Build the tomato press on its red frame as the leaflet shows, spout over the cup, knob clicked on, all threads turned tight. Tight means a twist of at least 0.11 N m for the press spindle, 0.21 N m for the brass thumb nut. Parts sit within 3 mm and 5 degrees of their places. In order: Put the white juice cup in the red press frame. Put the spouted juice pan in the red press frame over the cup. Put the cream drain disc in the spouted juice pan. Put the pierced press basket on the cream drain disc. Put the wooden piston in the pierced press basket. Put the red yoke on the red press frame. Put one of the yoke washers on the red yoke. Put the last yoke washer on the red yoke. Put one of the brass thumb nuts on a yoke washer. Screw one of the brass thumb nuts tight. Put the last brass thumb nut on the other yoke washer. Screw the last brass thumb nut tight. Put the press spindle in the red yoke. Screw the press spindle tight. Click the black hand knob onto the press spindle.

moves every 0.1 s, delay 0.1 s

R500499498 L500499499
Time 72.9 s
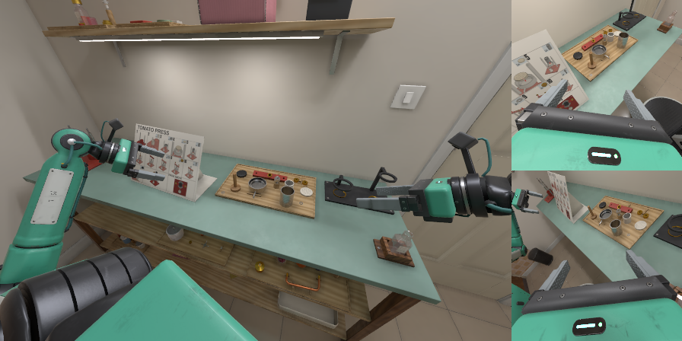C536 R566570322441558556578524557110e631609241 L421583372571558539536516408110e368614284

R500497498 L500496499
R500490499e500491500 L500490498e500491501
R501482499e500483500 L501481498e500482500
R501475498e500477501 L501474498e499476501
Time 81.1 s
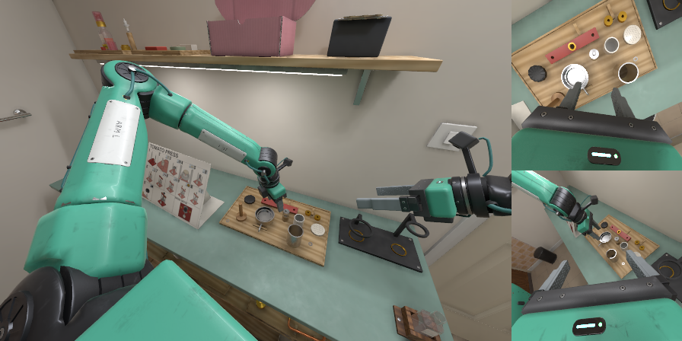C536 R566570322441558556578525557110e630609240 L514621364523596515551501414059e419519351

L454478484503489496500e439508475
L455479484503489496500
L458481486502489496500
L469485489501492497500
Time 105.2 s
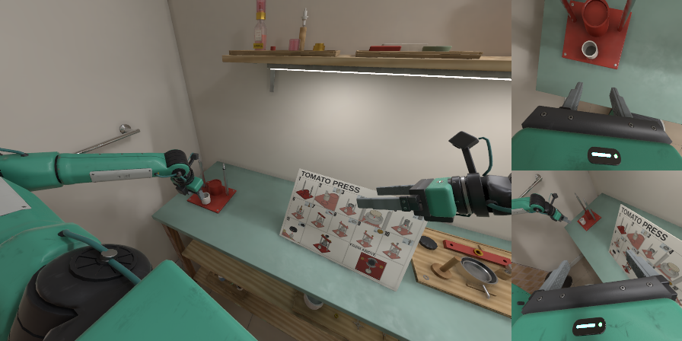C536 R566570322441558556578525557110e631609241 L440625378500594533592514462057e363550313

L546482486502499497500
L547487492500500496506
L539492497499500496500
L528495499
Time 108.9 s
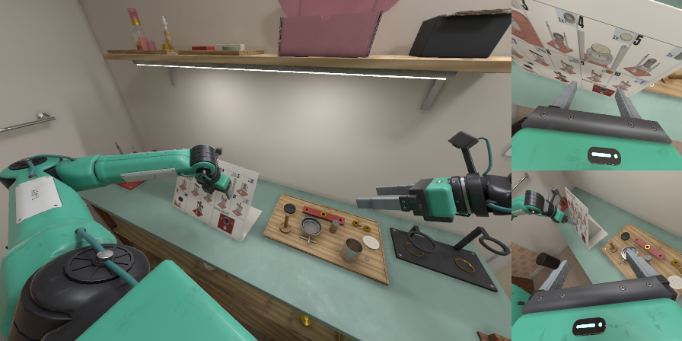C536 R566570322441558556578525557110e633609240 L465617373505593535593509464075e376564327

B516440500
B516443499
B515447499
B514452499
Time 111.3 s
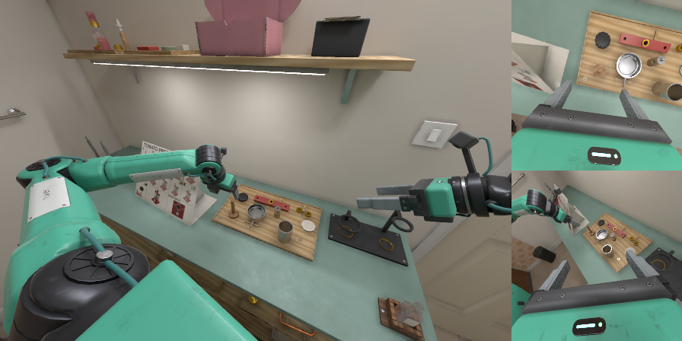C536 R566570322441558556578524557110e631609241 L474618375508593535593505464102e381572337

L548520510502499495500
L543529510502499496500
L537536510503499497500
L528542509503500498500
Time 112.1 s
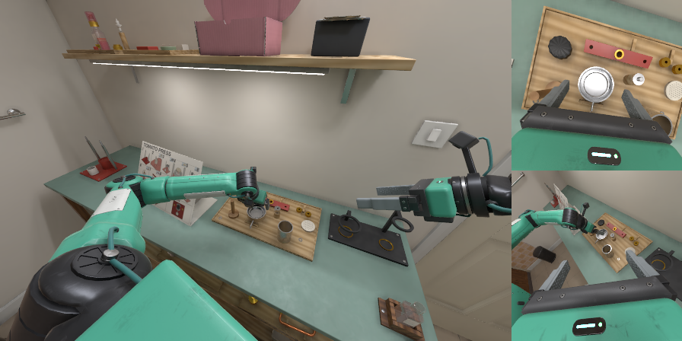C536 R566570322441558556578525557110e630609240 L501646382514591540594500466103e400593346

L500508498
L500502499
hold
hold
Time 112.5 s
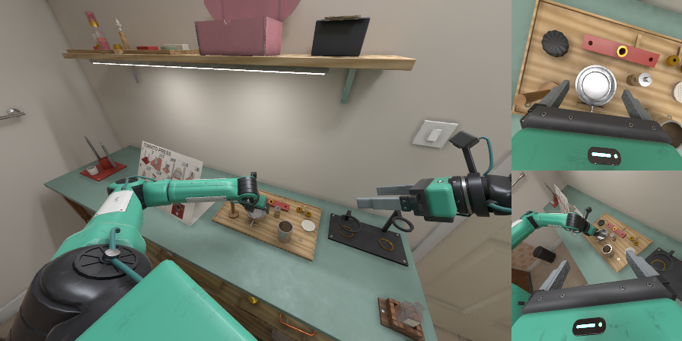C536 R566570322441558556578525557110e630609240 L501649382514591540594500466103e400594346

hold
hold
hold
L500499498
hold
hold
L500499499
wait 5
L501503501
L502509504
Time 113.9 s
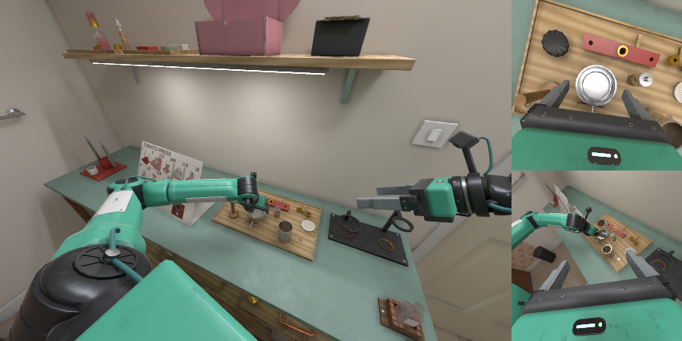C536 R566570322441558556578524557110e630609241 L501650382514591540594500465103e401594346

L502515505
L502519504
L502517502
L501512500
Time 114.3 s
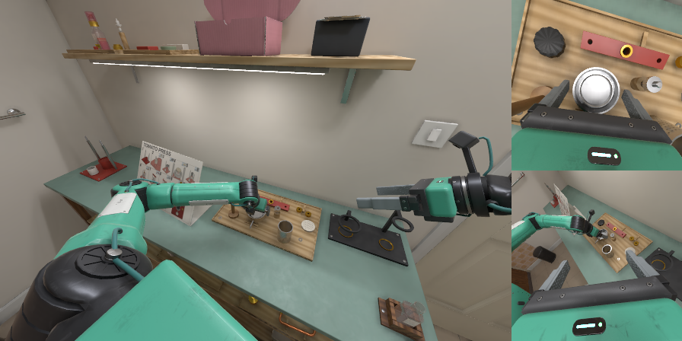C536 R566570322441558556578525557110e630609240 L501657384514591539594500465103e402597346

L500506499
L499502499
hold
L500499499
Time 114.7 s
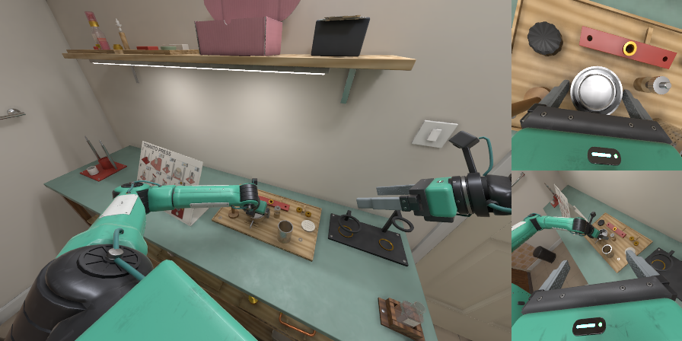C536 R566570322441558556578524557110e630609240 L501659385514591540594500465103e402598346

L501499499500500499477
hold
hold
hold
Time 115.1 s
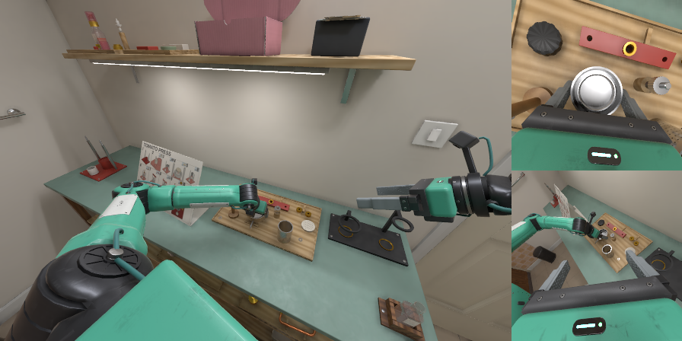C536 R566570322441558556578525557110e630609240 L501660385515591540594499465089e402598345

L500497499
L500493499
L500486499
L500478499
L499471499
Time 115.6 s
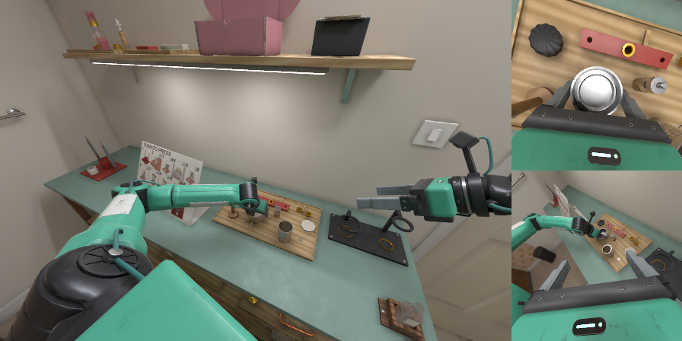C536 R566570322441558556578525557110e630609240 L501656385515591540594499465089e402596346

L495467501
L489463506
L484458509
L482451511e488475500
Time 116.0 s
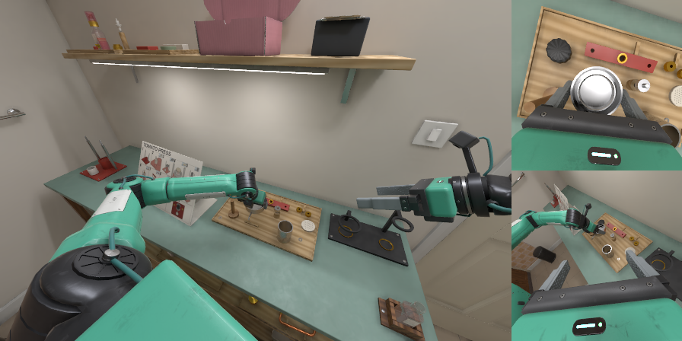C536 R566570322441558556578525557110e630609240 L498642386515591539594499465089e397589346

L480448512500501501500e487474499
L480448512e487476498
L479449512500501500500
L479449512
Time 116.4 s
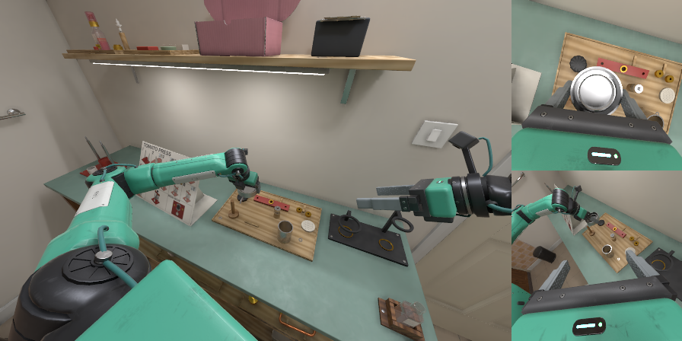C536 R566570322441558556578524557110e630609240 L490622392515591539593500464089e391579345

L478449513500501500500
L476450513
L473452513501501500500
L471455513
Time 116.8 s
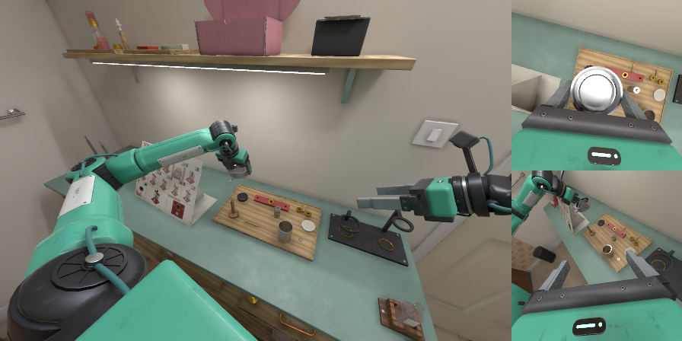C536 R566570322441558556578525557110e630609240 L480601398516591539593500463089e386571342

L466460515500501500500
L464466515500501500500
L468477512
L474487508501501500500
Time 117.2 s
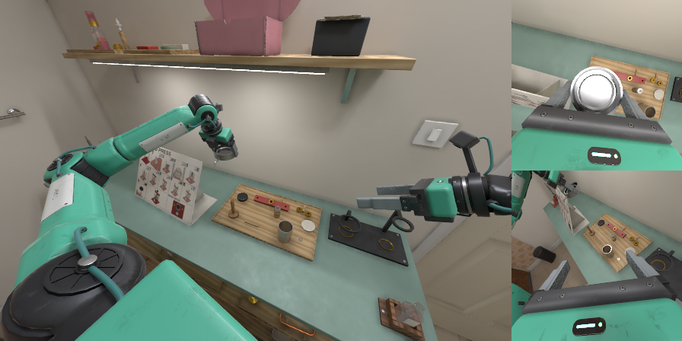C536 R566569322441558556578524557110e631609240 L466586405517591539592499462089e381566337

L484493504
L492496501
hold
L500498499
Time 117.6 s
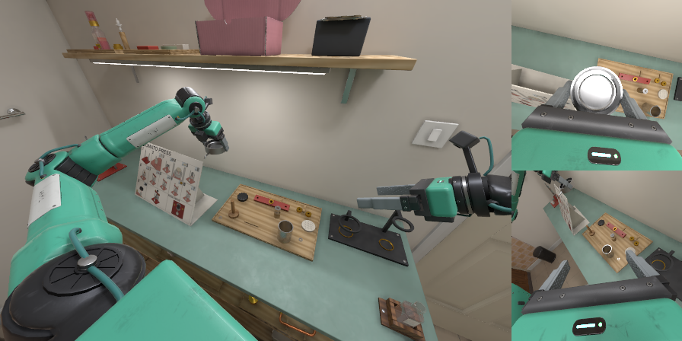C536 R566569322441558556578524557110e631609240 L460584407517591539592500461089e378565335

L500498499
hold
hold
B499503500
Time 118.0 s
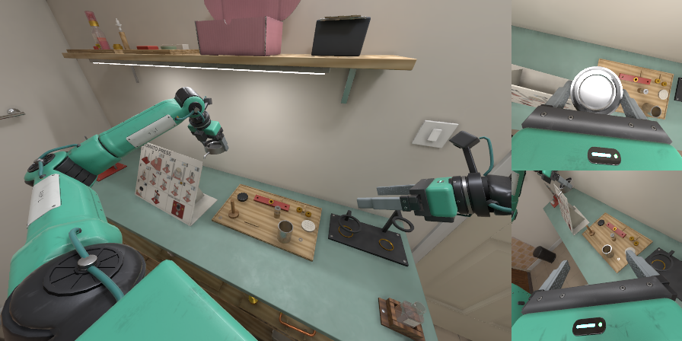C536 R566570322441558556578525557110e631609240 L460584407517590539592500461089e378565335

B498508500
B496514500
B495520500
B493526500
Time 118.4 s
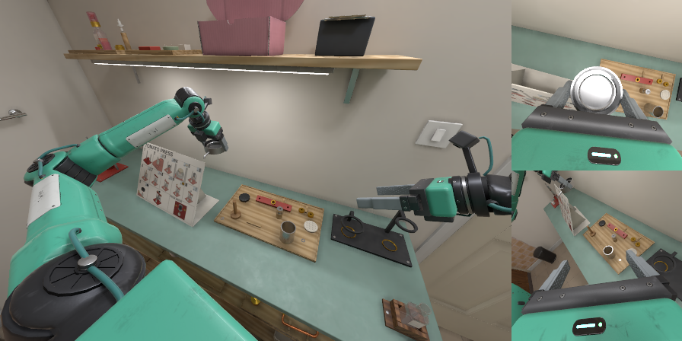C536 R566570322441558556578525557110e630609241 L459584407517590539592500461089e378565335

B492531500
B490536500
B489541501
B487546501
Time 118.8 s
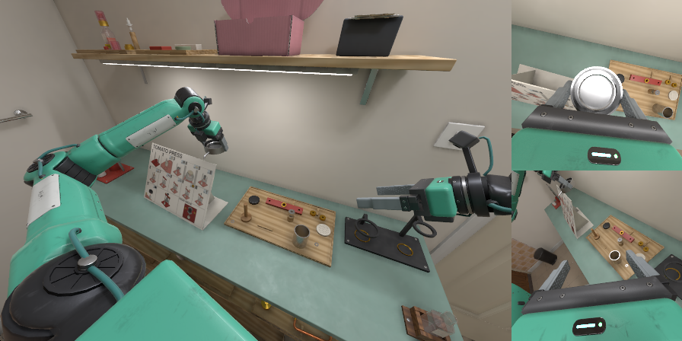C536 R566570322441558556578525557110e630609241 L459584407517591539592500461089e378565335

L499498499500500500500 B486551501
B485555500
B484559500
B483562501
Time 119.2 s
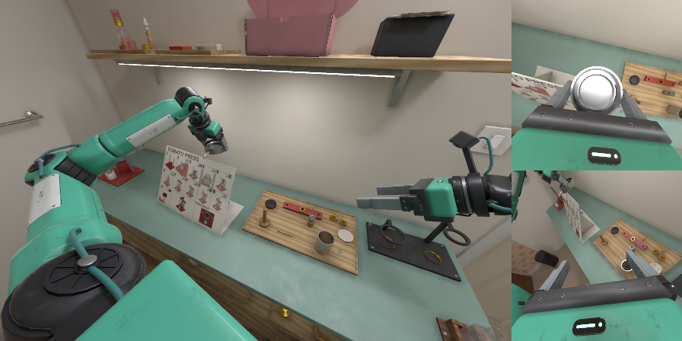C536 R566570322441558556578525557110e630609241 L459584407517591539592500461089e378565335

L500498498 B482566501
B482568501
B481570500
B480571500
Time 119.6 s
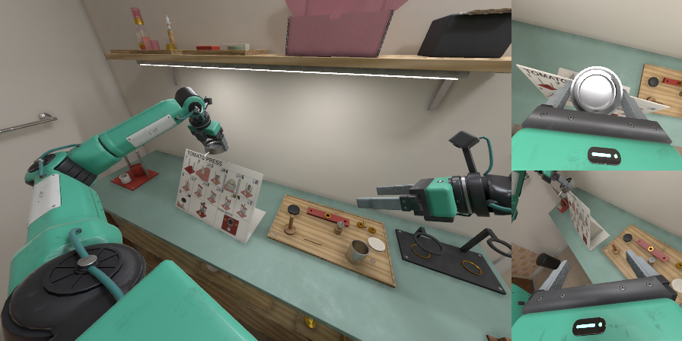C536 R566570322441558556578524557110e630609240 L460584407517591539592500461089e378565335

B480573501
B480573501
B480574501
B480573501
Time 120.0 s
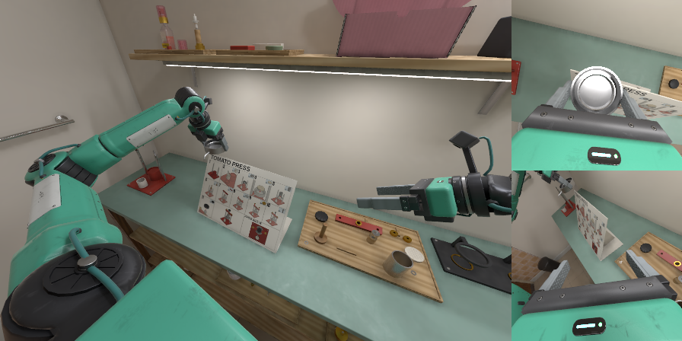C536 R566570322441558556578524557110e631609240 L460584407517591539592500461089e379565335

B481573501
B481571500
B481570500
B481567501
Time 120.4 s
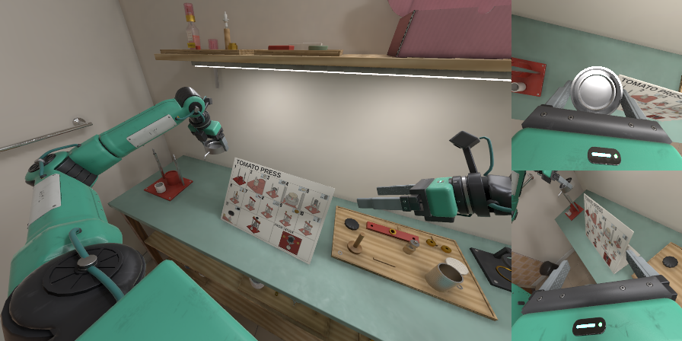C536 R566570322441558556578525557110e631609240 L460584407517591539592500461089e379565335

B482564501
B484561501
B485558500
B485554500
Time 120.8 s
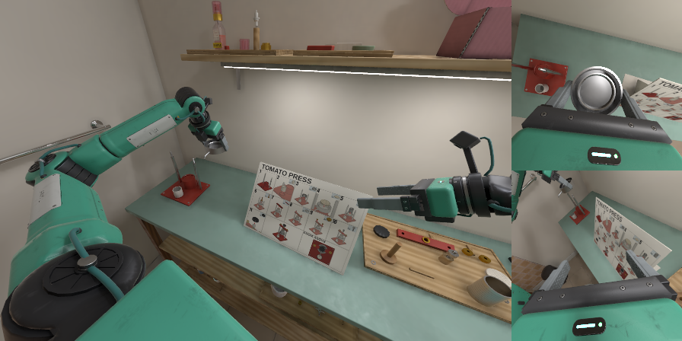C536 R566569322441558556578524557110e631609240 L460584407517591539592500461089e379565335

B486550500
B488546501
B489541501
B490535500
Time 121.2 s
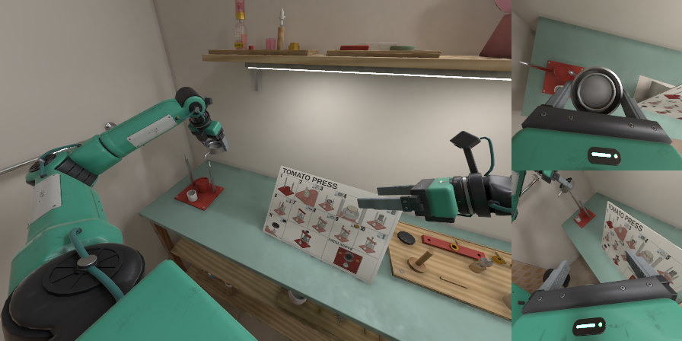C536 R567569322441558556578524557110e631609240 L460584407517591539592500461089e379565335

B492530500
B494524500
B495519500
B496513500
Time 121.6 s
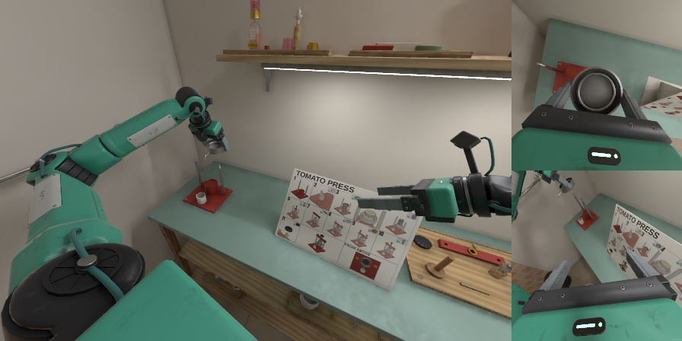C536 R567570322441558556578524557110e631609240 L460584407517591539592500461089e379565335

B498507500
hold
hold
hold
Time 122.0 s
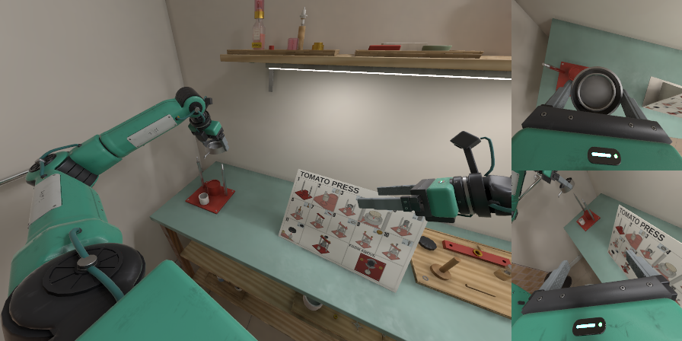C536 R567570322441558556578525557110e631609240 L460584407517591539592500461089e379565335

hold
hold
L494498500
L488499503
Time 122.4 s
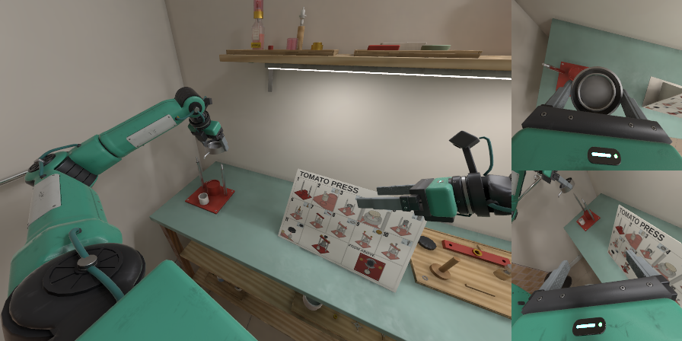C536 R566570322441558556578524557110e631609240 L459584408517591539592500461089e378565334

L477504508500501500500
L469512512
L467523515501501500500
L471533515501502500500
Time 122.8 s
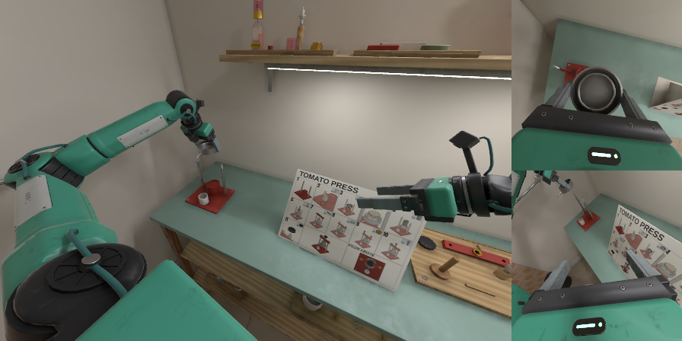C536 R566569322441558556578524557110e631609240 L447590413517591539592500460089e373562328

L480541514
L489544513500501500500
L496547511
L499548510500501500500
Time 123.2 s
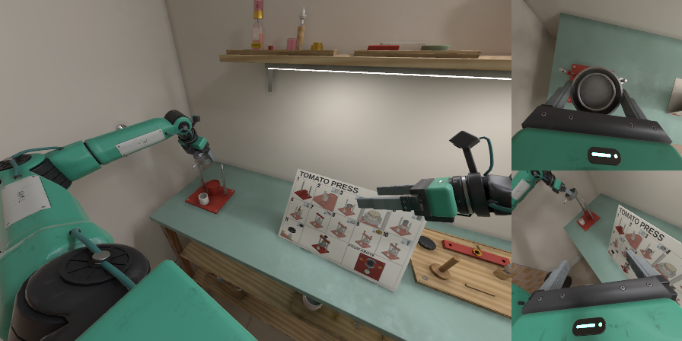C536 R566570322441558556578525557110e631609240 L441609419518591538591499458089e371562326

L501549509
L503548509
L504547508
L505543507
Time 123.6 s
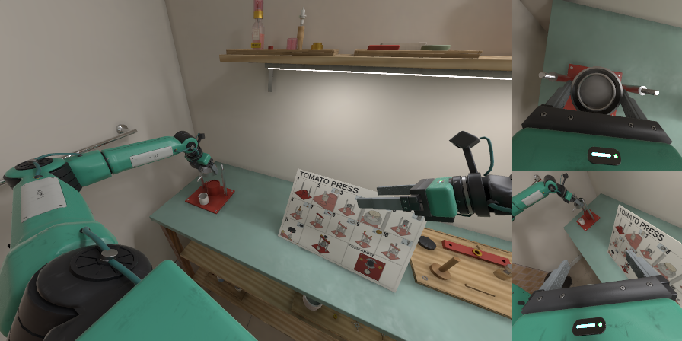C536 R566570322441558556578524557110e631609240 L442630424519591538590499457089e374567330

L504534505
L503523503
L502512501
L501505500
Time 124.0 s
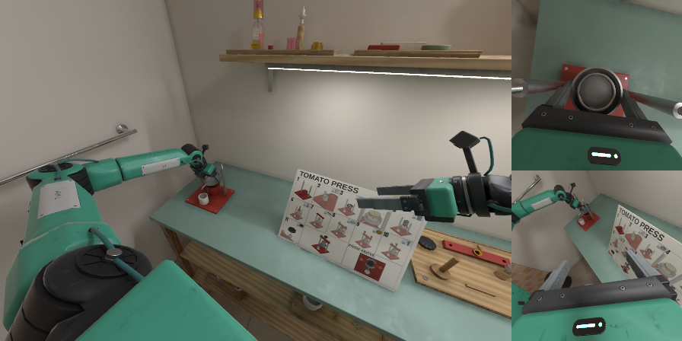C536 R566570322441558556578524557110e631609240 L443642426519591538590499457089e377571332

L501501499
hold
hold
L500497498
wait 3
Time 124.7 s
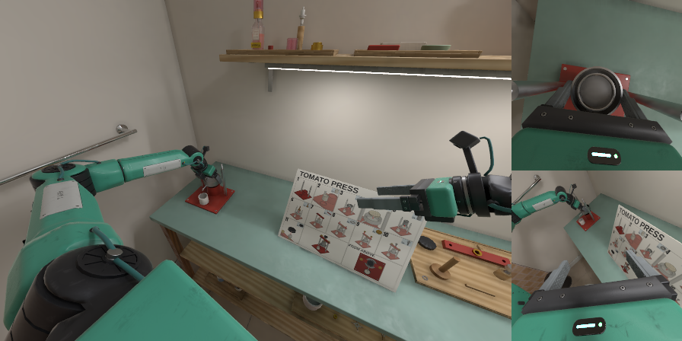C536 R566570322441558556578525557110e631609240 L443643426519591538590499457089e377572333

L500497498
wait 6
L501498499
L501500499
L501501499
L500502499
